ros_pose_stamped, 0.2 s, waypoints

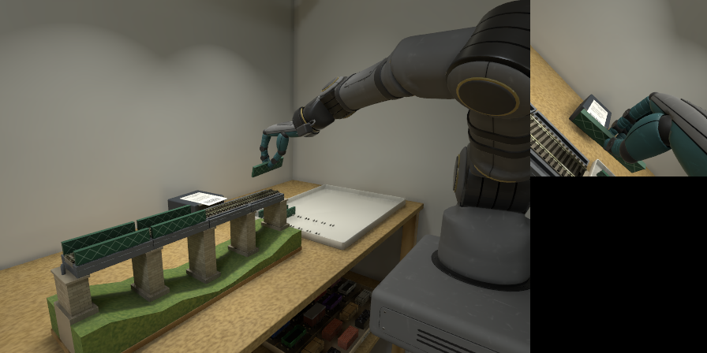R 473 71 1047, 34 2 -94, 94 3 35, 0, tips 13 33 104, 17 45 105, 3 46 105. Base. Camera 6 622 1181, 64 -74 -23, -76 -65 -1
pose: {position: {x: 0.4732, y: 0.0706, z: 1.0474}, orientation: {x: 0.684, y: 0.709, z: 0.128, w: 0.120}}
gripper: {position: 0.0002}
thumb: {thumb_x: 0.0129, thumb_y: 0.0328, thumb_z: 0.1038}
index: {index_x: 0.0172, index_y: 0.0453, index_z: 0.1055}
middle: {middle_x: 0.0033, middle_y: 0.0460, middle_z: 0.1049}
base: {forward: 0.0000, left: 0.0000, turn_left: 0.000}

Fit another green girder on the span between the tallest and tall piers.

pose: {position: {x: 0.4744, y: 0.1360, z: 1.0461}, orientation: {x: 0.676, y: 0.709, z: 0.139, w: 0.144}}
gripper: {position: 0.0004}
thumb: {thumb_x: 0.0139, thumb_y: 0.0443, thumb_z: 0.0994}
index: {index_x: 0.0170, index_y: 0.0358, index_z: 0.1016}
middle: {middle_x: 0.0038, middle_y: 0.0426, middle_z: 0.1035}
base: {forward: -0.0002, left: 0.0001, turn_left: 0.000}
